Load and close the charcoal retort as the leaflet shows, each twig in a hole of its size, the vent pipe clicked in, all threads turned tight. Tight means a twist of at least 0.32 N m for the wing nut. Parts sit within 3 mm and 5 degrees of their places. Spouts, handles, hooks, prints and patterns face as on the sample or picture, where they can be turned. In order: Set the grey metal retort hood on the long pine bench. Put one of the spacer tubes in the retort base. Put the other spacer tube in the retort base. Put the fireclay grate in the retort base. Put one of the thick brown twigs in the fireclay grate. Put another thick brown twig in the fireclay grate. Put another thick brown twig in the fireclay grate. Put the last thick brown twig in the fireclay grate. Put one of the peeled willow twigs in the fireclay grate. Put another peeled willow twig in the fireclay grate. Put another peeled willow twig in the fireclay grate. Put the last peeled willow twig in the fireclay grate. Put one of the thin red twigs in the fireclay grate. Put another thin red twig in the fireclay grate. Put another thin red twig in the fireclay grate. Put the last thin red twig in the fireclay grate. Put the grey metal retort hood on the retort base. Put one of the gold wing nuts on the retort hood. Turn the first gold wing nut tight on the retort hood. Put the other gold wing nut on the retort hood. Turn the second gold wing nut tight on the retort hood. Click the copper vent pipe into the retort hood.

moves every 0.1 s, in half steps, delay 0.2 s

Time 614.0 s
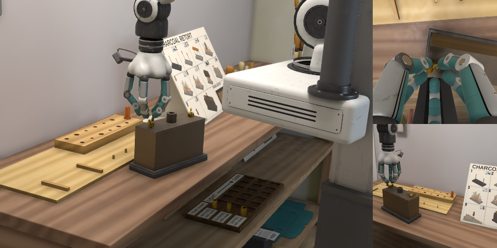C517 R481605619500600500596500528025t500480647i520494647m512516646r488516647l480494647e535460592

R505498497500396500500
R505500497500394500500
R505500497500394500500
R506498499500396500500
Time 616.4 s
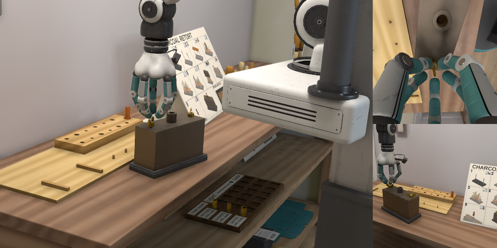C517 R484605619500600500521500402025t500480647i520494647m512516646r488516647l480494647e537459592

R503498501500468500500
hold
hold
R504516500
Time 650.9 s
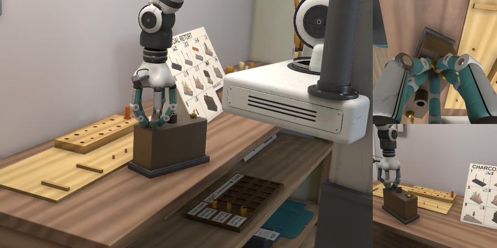C517 R483611620499600501475499597026t500480646i519493646m515517647r488516647l481494647e532462595

R505504497m471496489
Rt500496502i499501500
Rm471496488
hold
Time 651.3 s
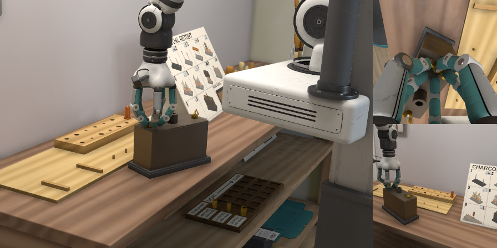C517 R483611620500600501475499597025t500480646i518493646m514517647r488516647l481494647e532462595

Ri500501500
Rt500500501m484497494r501498500l502501500
R506500499499494498500t500504501m495499499r503495500l505502500
R506498499499486498500t500505500i501500500m498499499
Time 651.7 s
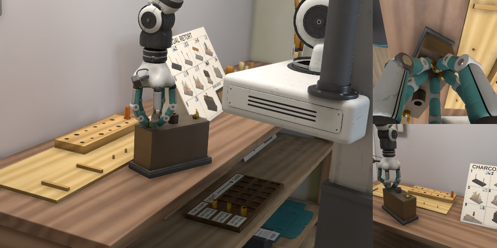C517 R483611620500600501475499597025t500480646i518494646m512517647r488516647l481494647e532462595

R504498500500490500500t500506499m498499499r504495499l505502499
R504498500t500507499m498498499r504495499l505502500
Rr504495500l505502500
Rt500506499m498498499l505501500
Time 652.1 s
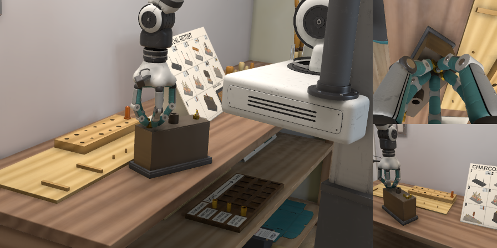C517 R483611620500600500468499595019t500484647i519494646m514518648r492511647l487496646e532462595

Rt500497499i496501500m495494498r497503499l496499499
Rt500492499i499500500m496497498r494507499l492498499
Rt500490499m496497498
Rt500491499i500499500m496498498
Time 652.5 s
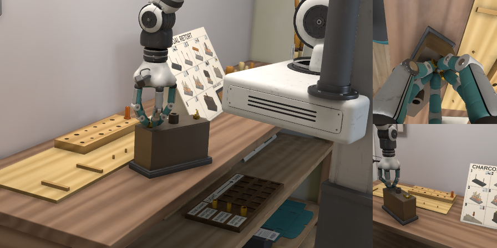C517 R483611620500600501469499595016t500486647i518494647m514517648r493510647l488496647e532462595

Rt500494500m495498498
R504488500l499499500
R503474501t500501500i496501498m495495497r502497498l504501498
R503460505t500504500i495502498r503496498l505501498
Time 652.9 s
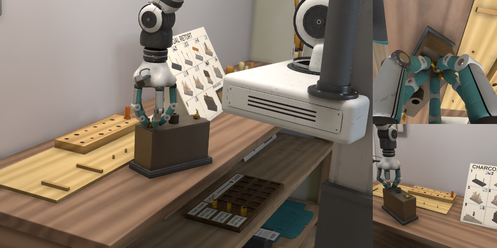C517 R483611620500600500469500595027t500477646i519494647m513517648r488516647l481494646e532462595

R500454515t500504499i496502498
R491462542500502500500t500501501i505499501m502504501r498503501l496498501
R482476570500504500500l494498502
R477492592498506501500t500499501
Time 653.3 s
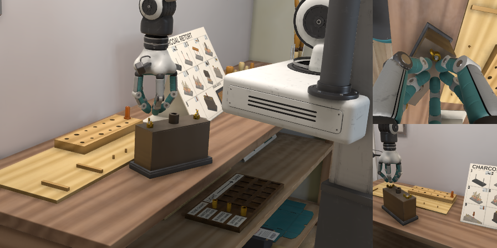C517 R483602623500600500469499595019t500480645i514495645m509512645r491513645l485495645e537459593

R475502602500506500500r498502501
R476508604500506500500m501501500
R476510604500506500500
R476510604502508499500
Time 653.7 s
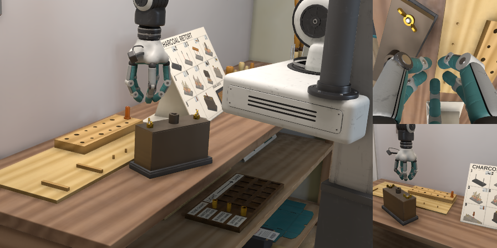C517 R477601643500600500473500596026t500479647i521493646m512517647r488517646l480493647e535463601

R474510605503508501500
R474510605501508502500
R476510604501508502500
R476510604503508501500
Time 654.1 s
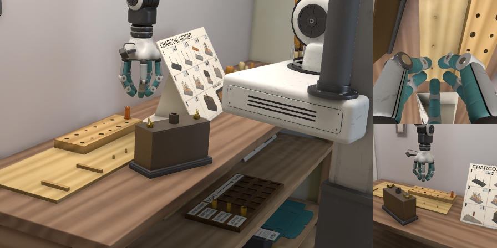C517 R471604666500600500479500598027t500479647i521493647m513518646r487517647l480493647e529472613

R476512604502508499500
R475514602500506500500
R476518600501506502500
R479524587503506501500
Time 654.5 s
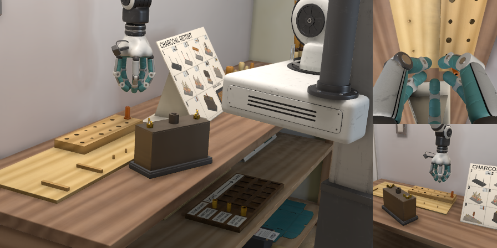C517 R465607689501600499484501599027t500479647i521493647m513518646r487517647l480493647e524486625

R484528569503504501500
R489528543
R496522520
R500510504
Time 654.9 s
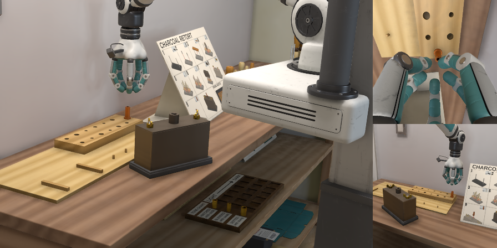C517 R461613706500600499488501599027t500479647i521493647m513518646r487517647l480493647e521504635

hold
hold
R502498499
hold
